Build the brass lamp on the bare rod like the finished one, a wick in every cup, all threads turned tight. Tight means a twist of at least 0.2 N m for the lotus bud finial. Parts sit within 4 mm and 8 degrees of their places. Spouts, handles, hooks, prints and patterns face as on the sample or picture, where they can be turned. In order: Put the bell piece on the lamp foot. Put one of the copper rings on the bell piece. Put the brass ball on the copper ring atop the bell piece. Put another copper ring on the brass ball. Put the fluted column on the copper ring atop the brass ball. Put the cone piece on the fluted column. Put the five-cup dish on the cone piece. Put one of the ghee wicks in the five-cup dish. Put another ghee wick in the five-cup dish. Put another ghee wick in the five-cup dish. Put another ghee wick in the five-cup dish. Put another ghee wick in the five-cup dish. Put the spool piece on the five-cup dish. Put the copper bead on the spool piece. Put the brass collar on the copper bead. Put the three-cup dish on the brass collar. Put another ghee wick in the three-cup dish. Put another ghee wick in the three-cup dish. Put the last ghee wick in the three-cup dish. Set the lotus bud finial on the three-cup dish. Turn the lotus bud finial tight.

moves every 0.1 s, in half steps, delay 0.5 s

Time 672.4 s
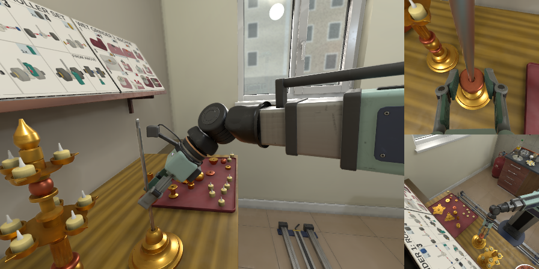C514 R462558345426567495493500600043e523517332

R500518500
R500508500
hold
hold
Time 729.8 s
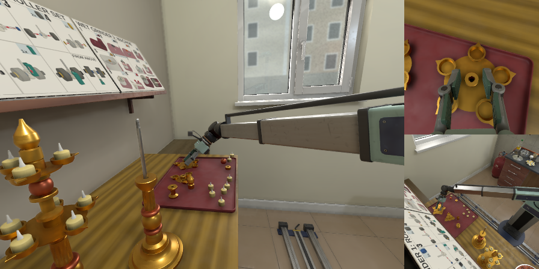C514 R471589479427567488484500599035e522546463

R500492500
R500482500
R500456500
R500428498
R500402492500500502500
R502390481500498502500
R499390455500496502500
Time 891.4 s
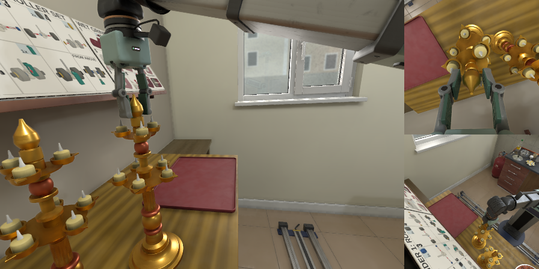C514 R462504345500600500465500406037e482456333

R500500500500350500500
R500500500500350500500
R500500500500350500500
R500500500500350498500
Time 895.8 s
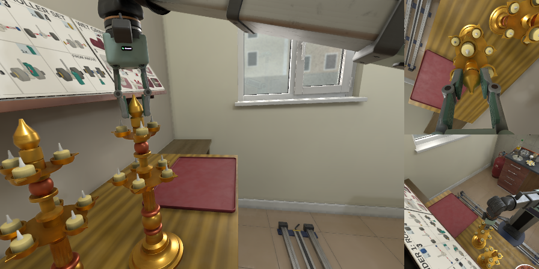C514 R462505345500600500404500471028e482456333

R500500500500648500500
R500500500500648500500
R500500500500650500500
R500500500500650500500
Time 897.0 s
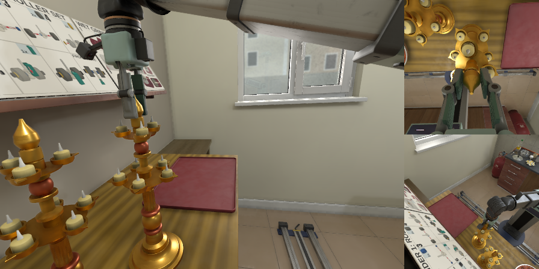C514 R462505345500600500526500597028e482456333

R500500500500408500508
R500500500500372500500
R500500500500358500500
R500500500500352500500
R500500500500350500500
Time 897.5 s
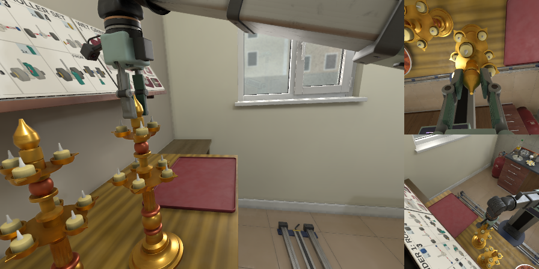C514 R462505345500600500528500596028e482456333

R500500500500350500500
R500500500500350500500
R500500500500352498500
R500500500500352498500
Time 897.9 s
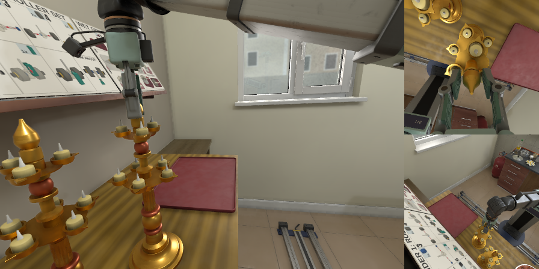C514 R462505345500600500462500592036e482456333

R500500500498350499500
R500500500498350500500
R500500502498350500500
R500500500500350500500
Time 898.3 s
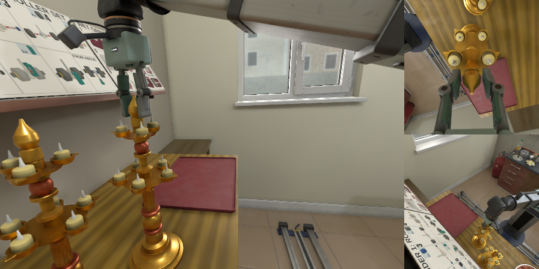C514 R462505345500600500406500534036e482456333

R500500500500350500500
R500500500500350500500
R500500500500352500500
R500500500500352500500
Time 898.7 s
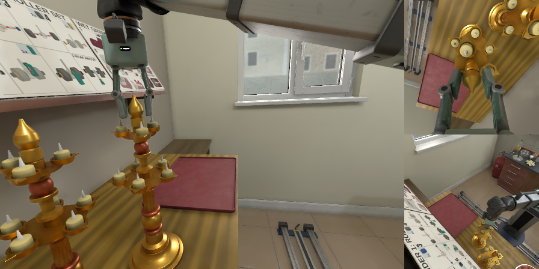C514 R462505345500600500412500453036e482456333

R500500500498350500500
R500500500498350500500
R500500500500350500500
R500500500500350500500
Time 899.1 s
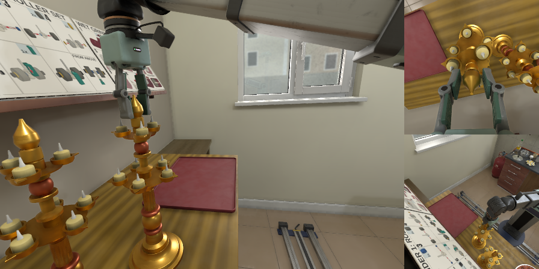C514 R462505345500600500475500403036e482456333

R500500500500350500500
R500500500500350500500
R500500500500352500500
R500500500500352500500
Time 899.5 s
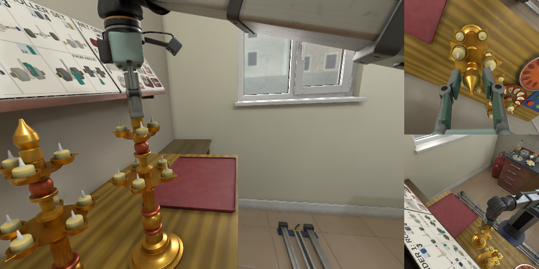C514 R462505345500600500555500416036e482456333

R500500500500350500500
R500500500500358500500
R500500500500396500500
hold
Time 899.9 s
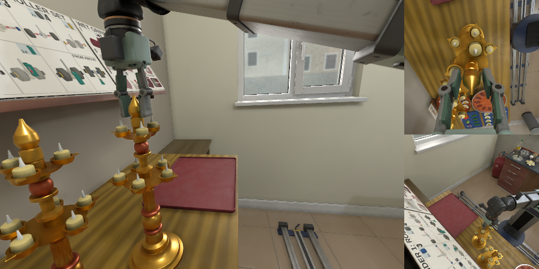C514 R462505345500600500599500484036e482456333

R500500500500476500500
hold
hold
hold
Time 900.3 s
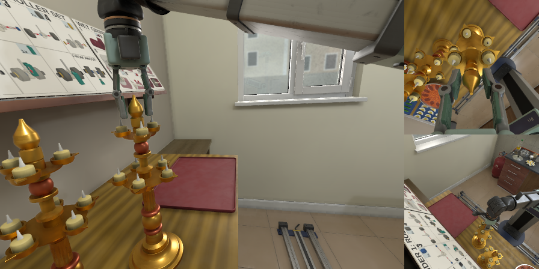C514 R462505345500600500580500561036e482456333

hold
R500500500500546500488
R500500500500594500500
R500500500500630500500
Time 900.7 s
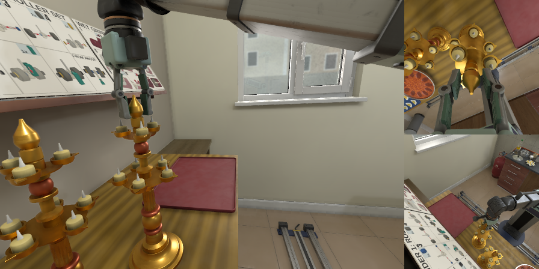C514 R462505345500600500568500573036e482456333

R500500500500644500500
R502500500500648500500
R502500500500648500500
R502500500500650500500
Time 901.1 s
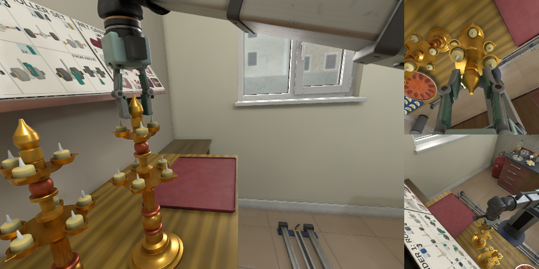C514 R462505345500600500581500559035e482456333

R502500500500650500500
R500500500500650500500
R502500500500650500500
R502500500502650500500
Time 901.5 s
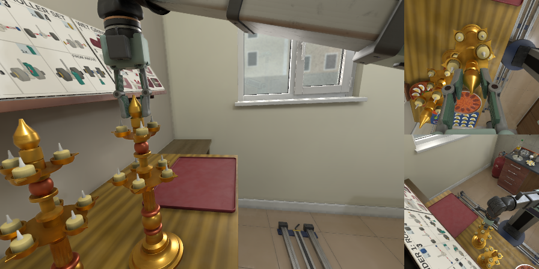C514 R462505345500600500598500482028e482456333

R502500500502650500500
R502500500502650500500
R502500500500650500500
R502500500500650500500
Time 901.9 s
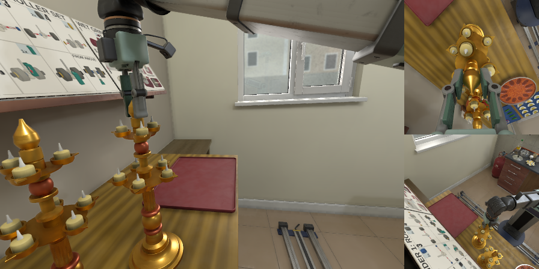C514 R462505345500600500553500415028e482456333

R502500500502644500500
R502500500502618500500
R502500500500588500500
R502500500500566500500
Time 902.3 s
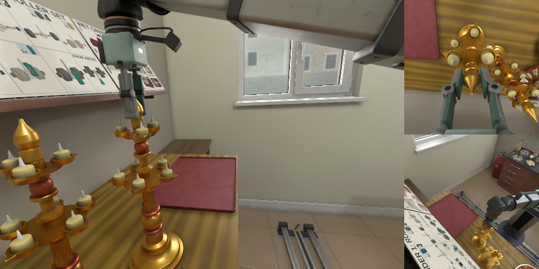C514 R462505345500600500473500404028e482456333

R502500500500556498500
R502500500500552498500
R502500500500554498500
R502500500502580500500
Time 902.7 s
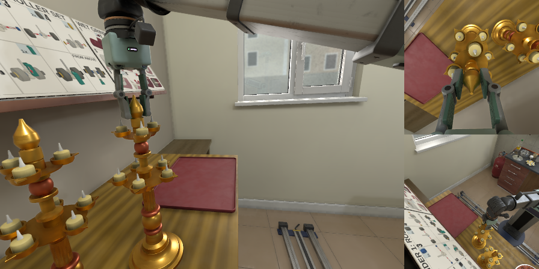C514 R462505345500600500417500444028e482456333

R502500500502610500500
R502500500502634500500
R500500500500644498500
R500500500500648500500
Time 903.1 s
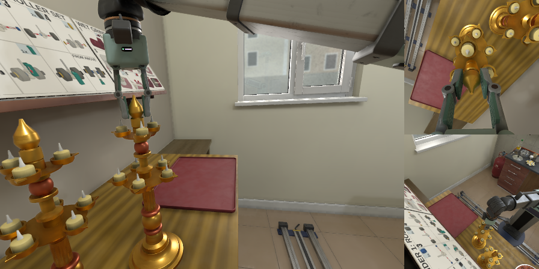C514 R462505345500600500404500471028e482456333

R502500500500644500500
R502500500500618500500
R502500500500588500500
R500500500500566500500
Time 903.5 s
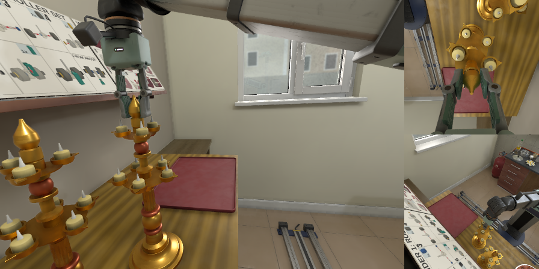C514 R462505345500600500407500536028e482456333

R500500500500556500500
R500500500500552500500
R500500500500554500500
R502500500500580500500
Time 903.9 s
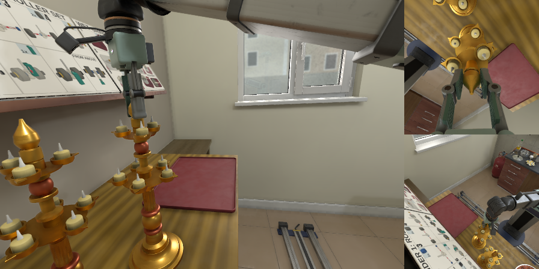C514 R462505345500600500452500588028e482456333

R502500500500602500500
R500500500500588500500
hold
R500500500500484500500
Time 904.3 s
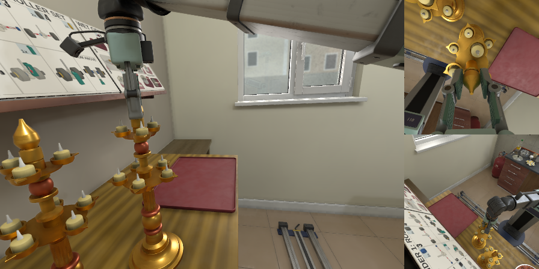C514 R462505345500600500481500598028e482456333

R500500500500468500500
hold
hold
hold
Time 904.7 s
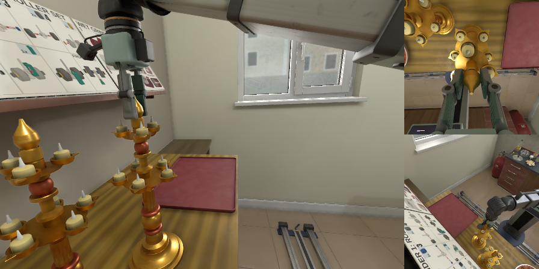C514 R462505345500600500526500597028e482456333

R500500500500456500510
R500500500500414500508
R500500500500382500500
R500500500500370500500
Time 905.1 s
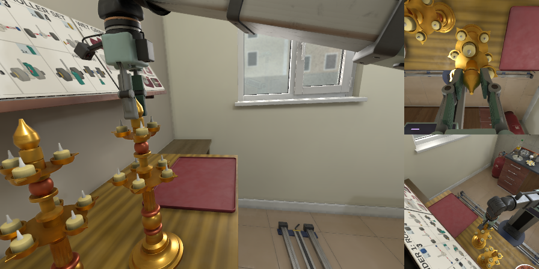C514 R462505345500600500513500599028e482456333

R500500500500366500500
R500500500500372500500
R500500500500406500500
R500500500500446500500
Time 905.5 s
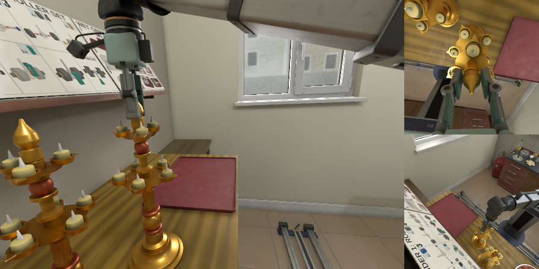C514 R462505345500600500478500597037e482456333

hold
hold
hold
hold
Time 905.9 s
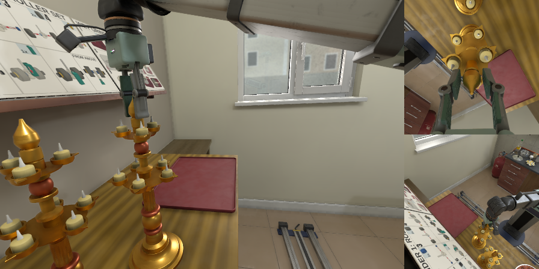C514 R462505345500600500421500561036e482456333

R500502500500514500482
R500504500500528500500
R500506500500538500500
R500506500500542500500
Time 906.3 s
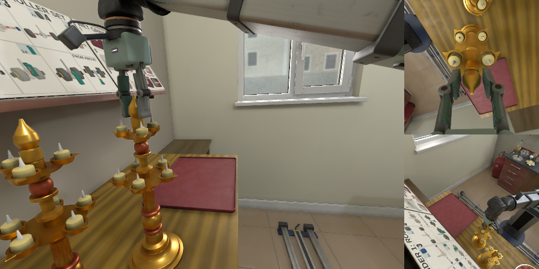C514 R462505345500600500415500553036e482456333

R500506500500542500500
R500506500500542500500
R500506500500542500500
R500506500500544500500
R500506500500544500500
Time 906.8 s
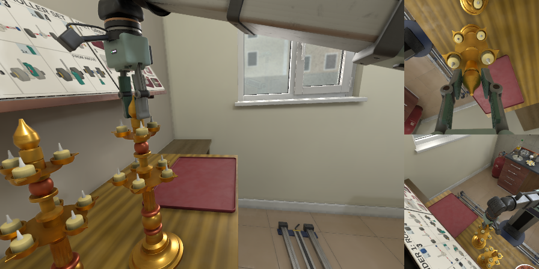C514 R462505345500600500423500564028e482457333

R500506500500544500500
R500506500500544500500
R500506500500542500500
R500506500500532500500
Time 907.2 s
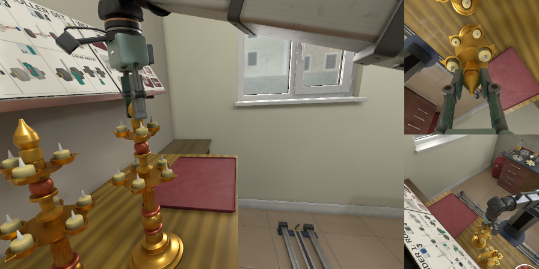C514 R462505345500600500440500580028e482457333

hold
hold
hold
hold
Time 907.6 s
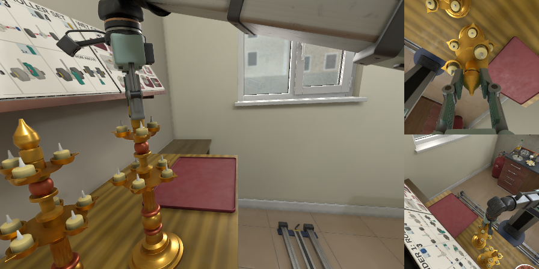C514 R462505345500600500461500592028e482457333

R500506500500516500500
R500506500500530500500
R500506500500542500500
R500506500500546500500
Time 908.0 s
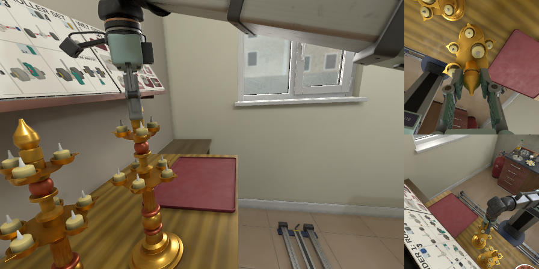C514 R462505345500600500470500596028e482457333

R500506500500548500500
R500506500500546500500
R500506500500534500500
hold
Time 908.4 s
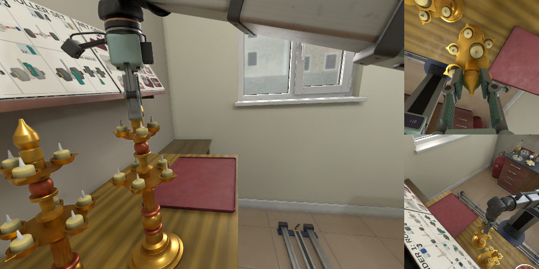C514 R462505345500600500482500598028e482457333

hold
hold
hold
R500500500
